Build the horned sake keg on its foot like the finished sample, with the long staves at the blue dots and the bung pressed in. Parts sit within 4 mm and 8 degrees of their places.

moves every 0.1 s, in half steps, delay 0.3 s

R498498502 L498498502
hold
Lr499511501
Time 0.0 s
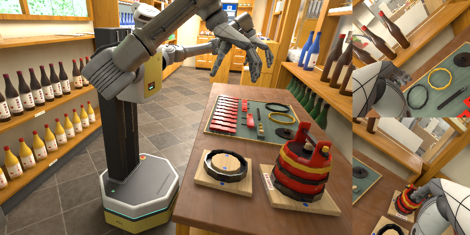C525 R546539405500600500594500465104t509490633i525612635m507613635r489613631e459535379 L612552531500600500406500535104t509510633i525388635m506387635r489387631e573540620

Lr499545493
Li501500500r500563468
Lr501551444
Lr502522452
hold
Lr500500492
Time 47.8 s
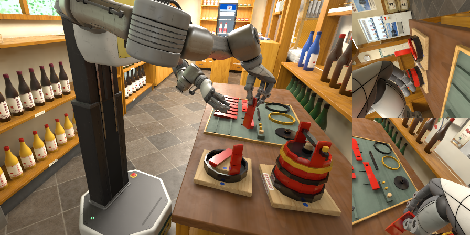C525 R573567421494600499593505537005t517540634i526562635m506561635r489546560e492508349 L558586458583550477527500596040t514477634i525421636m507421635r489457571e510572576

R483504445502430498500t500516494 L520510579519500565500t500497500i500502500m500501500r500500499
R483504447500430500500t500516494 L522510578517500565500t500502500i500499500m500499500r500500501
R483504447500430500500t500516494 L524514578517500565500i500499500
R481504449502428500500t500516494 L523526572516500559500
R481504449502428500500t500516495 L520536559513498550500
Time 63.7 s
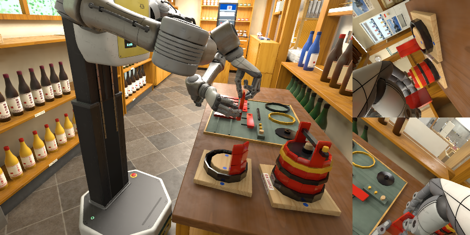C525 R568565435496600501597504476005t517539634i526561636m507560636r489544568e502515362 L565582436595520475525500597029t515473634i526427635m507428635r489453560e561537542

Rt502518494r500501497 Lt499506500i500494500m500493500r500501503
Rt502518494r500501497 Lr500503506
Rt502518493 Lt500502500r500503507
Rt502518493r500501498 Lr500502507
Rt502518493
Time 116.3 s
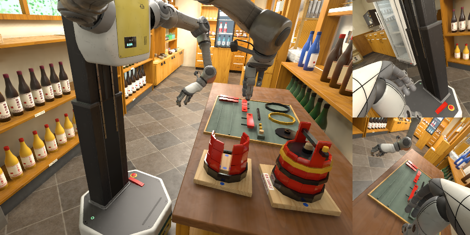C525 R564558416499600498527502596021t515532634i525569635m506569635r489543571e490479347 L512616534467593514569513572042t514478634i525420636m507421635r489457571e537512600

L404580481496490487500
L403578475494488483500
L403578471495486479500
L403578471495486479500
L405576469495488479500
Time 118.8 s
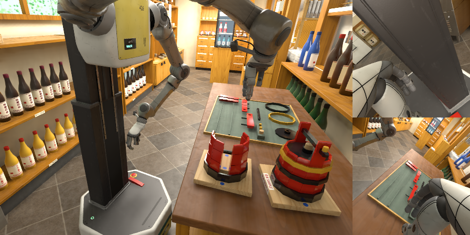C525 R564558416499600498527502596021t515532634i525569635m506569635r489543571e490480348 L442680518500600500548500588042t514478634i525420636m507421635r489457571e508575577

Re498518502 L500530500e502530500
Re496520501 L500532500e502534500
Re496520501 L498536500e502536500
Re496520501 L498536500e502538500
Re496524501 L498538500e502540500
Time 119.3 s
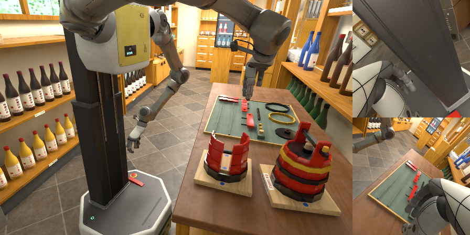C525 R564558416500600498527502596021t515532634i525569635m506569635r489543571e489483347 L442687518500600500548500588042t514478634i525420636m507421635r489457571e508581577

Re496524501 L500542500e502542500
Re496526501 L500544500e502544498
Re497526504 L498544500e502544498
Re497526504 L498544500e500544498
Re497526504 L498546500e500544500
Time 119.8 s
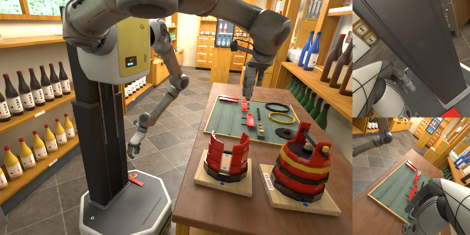C525 R564558416500600498527502596021t515532634i525569635m506569635r489543571e488489348 L442698518500600500548500588042t514478634i525420636m507421635r489457571e508592577

Re497526504 L500546500e500544500
Re497526504 L500546502e500544500
Re497526504 L500544502e500544498
Re497526504 L498544500e500544498
Re497526506 L498544500e500544498
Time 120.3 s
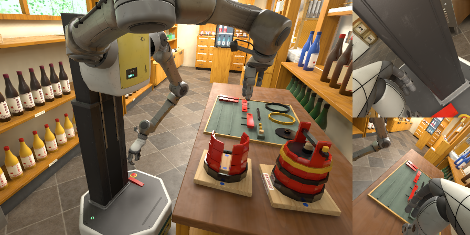C525 R564558416499600498527502596021t515532634i525569635m506569635r489543571e486495348 L442710518500600500548500588042t514478634i525420636m507421635r489457571e508604577

Re499528506 L498542500e500542500
Re499528506 L500540500e502540500
Re499526506 L500538500e502540500
Re499526508 L500536500e504540501
Re499526508 L498534500e506538503
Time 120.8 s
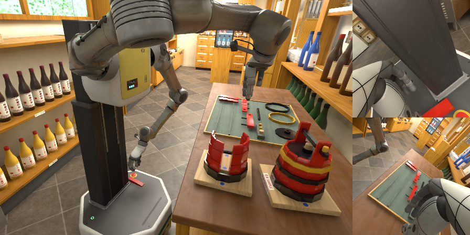C525 R564558416500600498527502596021t515532634i525569635m506569635r489543571e485502349 L442722518500600500548500588042t514478634i525420636m507421635r489457571e508616576

Re499524508 L500530500e504536503
Re501520506 L500528500e502530500
Re501518504 L498524500e500524498
R496500499e501514504 L498522500e500522498
Re501512504 L498518500e500518500
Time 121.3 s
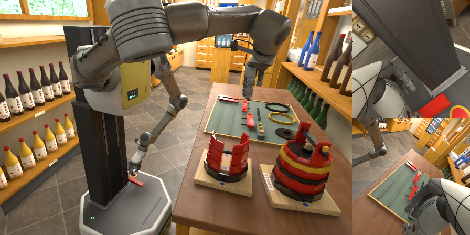C525 R564558416500600498527502596021t515532634i525569635m506569635r489543571e484508351 L442732518500600500548500588042t514478634i525420636m507421635r489457571e509626577

L500514500e500514500
L500510500e502510500
L500508500
hold
hold
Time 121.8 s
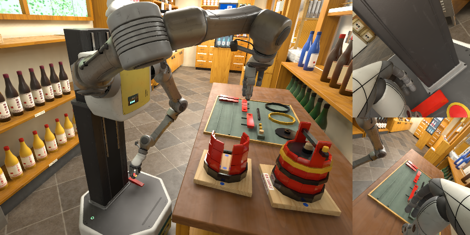C525 R564558416499600498527502596021t515532634i525569635m506569635r489543571e484511352 L442737518500600500548500588042t514478634i525420636m507421635r489457571e508632577

hold
L494514499500500502500
L490526501497500504500
L488532500
L490532501498498502500
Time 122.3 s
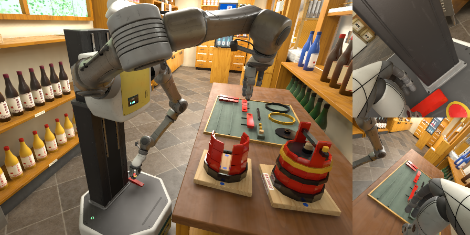C525 R564558416499600498527502596021t515532634i525569635m506569635r489543571e484512352 L442739518500600500548500588042t514478634i525420636m507421635r489457571e508632577

L494528499
L498522500500500502500
L498518500
L500516502
L500514500
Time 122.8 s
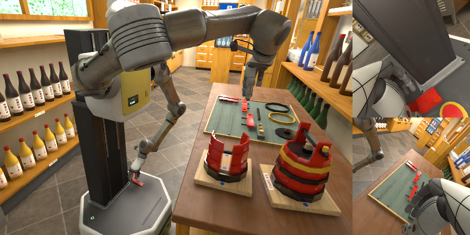C525 R564558416499600498527502596021t515532634i525569635m506569635r489543571e484512352 L439747518498600498547503588042t514478634i525420636m507421635r489457571e506636572

L500510500t500498500i500503500m500501500
Lt501494500i500506500m500505500
L498502500i500506500
Lt501495500i500506500m500505500
Lt501496500i500506500m500505500
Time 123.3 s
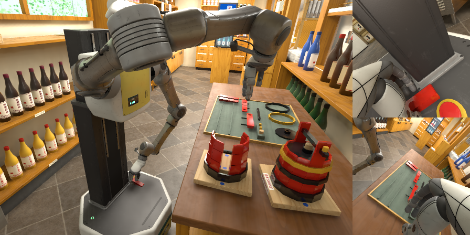C525 R564558416499600498527502596021t515532634i525569635m506569635r489543571e484512352 L439750518497600498548503588039t514477634i525422636m507421635r489457571e506639567

Lt501496500i500506500m500505500
Lt501496500i500506500m500505500
Lt500501500i500501499m500505500
L500498500t500499500i500503499m500501500
L502492500t501493499i500505499m500501499r500499499
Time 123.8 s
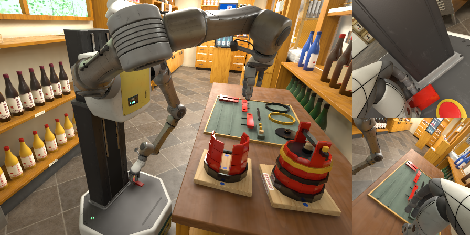C525 R564558416499600498527502596021t515532634i525569635m506569635r489543571e484512352 L439750518497600498548503588024t515470634i526431636m507430635r489457571e506639567

L504482499t501488497i499506499m500502498r500500497
L504476499t501486496i499507498m500504498r500500497
L502474498t501488497m500505498r500500497
L502474498t501488497i499508498m500506498r500500497
L504474499t501488497r500500497
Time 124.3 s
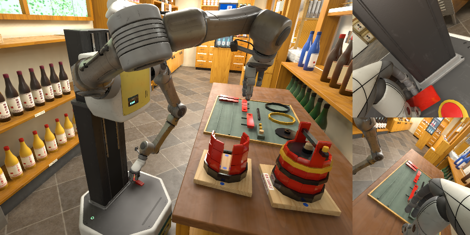C525 R564558416499600498527502596021t515532634i525569635m506569635r489543571e484512352 L440748518497600498548503588022t515469634i526432636m507431635r489457569e507638569

L504472499t501488497r500500497
L504474499
L502484498t501487497r500499497
hold
hold
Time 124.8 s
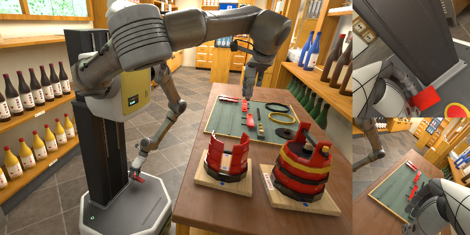C525 R564558416499600498527502596021t515532634i525569635m506569635r489543571e484512352 L441741518497600498548503588021t515469634i526433636m507432635r489457565e507634575

Lt501487497r500499498
hold
hold
L498500500t501487497m499505499r500498499
hold
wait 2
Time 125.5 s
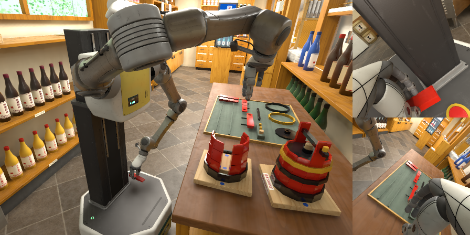C525 R564558416499600498527502596021t515532634i525569635m506569635r489543571e484512352 L441740518497600498548503588021t515469634i526433636m507432635r489455561e507633577

R498496500 L500498500
R498490500e502494500 L500492500e504492497
R498480502e502484500 L500480500e504482497
R496470501e502472500 L498470500e502472498
R496462499e502464500 L498462500e500464500
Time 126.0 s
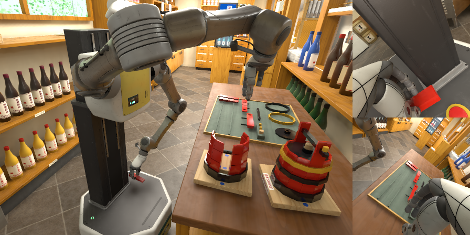C525 R564558416499600498527502596021t515532634i525569635m506569635r489543571e484512352 L441740518497600498548503588021t515469634i526433636m507432636r489453560e507633577

R498454500e502460502 L498454500e500456502
R498444500e504456503 L498446500e501452506
R498448500e502458502 L498448500e501454506
R498454500e502460502 L500454500e501456504
R496462499e502462500 L500462500e500460498
